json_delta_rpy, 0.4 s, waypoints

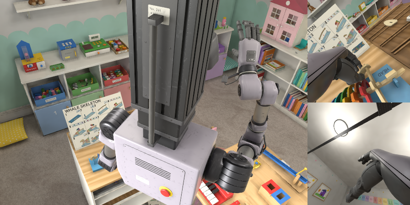R 461 -76 964, 87 49 4, -3 -3 100, 96, tips 15 -12 123, 26 105 124, 5 106 125, -16 106 122, -40 102 103. L 449 492 81, 5 0 -100, -64 -76 -3, 15, tips 15 -32 125, 22 -62 126, 5 -62 126, -11 -41 65, -27 -38 59. Base. Camera -504 -214 1388, 69 35 -64, 47 -88 2

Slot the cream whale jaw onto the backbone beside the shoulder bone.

{"right": {"position": {"x": 0.0, "y": 0.0, "z": -0.2}, "thumb": {"thumb_x": 0.0, "thumb_y": 0.1, "thumb_z": 0.0}, "index": {"index_x": 0.0, "index_y": -0.1, "index_z": 0.0}, "ring": {"ring_x": 0.0, "ring_y": -0.1, "ring_z": 0.0}}, "left": {"position": {"x": -28.7, "y": -10.5, "z": 100.0}, "rotation": {"roll": -1.1, "pitch": 2.1, "yaw": -10.9}, "thumb": {"thumb_x": 0.0, "thumb_y": 0.2, "thumb_z": 0.1}, "index": {"index_x": 0.5, "index_y": -0.2, "index_z": 0.0}, "middle": {"middle_x": 0.0, "middle_y": 0.3, "middle_z": -0.1}, "ring": {"ring_x": -0.2, "ring_y": -0.2, "ring_z": 0.4}, "little": {"little_x": -0.3, "little_y": 0.0, "little_z": 0.0}}, "base": {"forward": 0.0, "left": 0.1, "turn_left": 0.0}}
